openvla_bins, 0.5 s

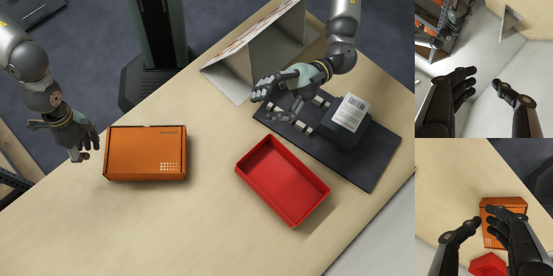R -314 32 881, 8 51 86, -1 -86 51, 8, tips 0 -13 145, 23 11 147, 0 12 147, -23 12 147. L 131 -72 753, -81 51 -29, 48 86 18, 29, tips 0 24 145, 23 -22 146, 0 -22 147, -23 -22 147. Base. Camera 1838, -1 -35 -94

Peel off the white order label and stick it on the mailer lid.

82 141 123 129 131 137 16 128 128 128 128 128 128 128 128 128 128 128 128 128 128 128 128 128 128 58 128 128 128 128 128 128 128 128 128 128 128 128 108 148 138
